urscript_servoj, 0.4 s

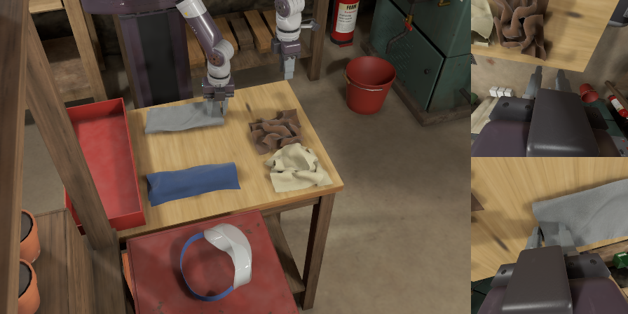R joints -44 71 23 50 -5 40 53, 408 133 815, -2 -10 -99, -8 -99 10, 36. L joints 22 48 3 103 2 24 -114, 450 348 957, 3 0 -100, -100 0 -3, 31. Torso joints 811. Base. Camera 1572 -66 1874, -66 15 -74, 24 97 -3
servoj([-0.7725, 1.2403, 0.4082, 0.8734, -0.0850, 0.7058, 0.9226]) # right
rq_move(156) # right
servoj([0.3926, 0.8460, 0.0522, 1.7974, 0.0306, 0.4189, -1.9921]) # left
rq_move(172) # left
set_torso([0.811])
set_base([0.000, 0.000, 0.0000])

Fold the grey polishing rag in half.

servoj([-0.7707, 1.2527, 0.4042, 0.8641, -0.0846, 0.7063, 0.9204]) # right
rq_move(155) # right
servoj([0.3927, 0.8491, 0.0509, 1.7931, 0.0305, 0.4223, -1.9920]) # left
set_base([0.000, 0.000, -0.0001])
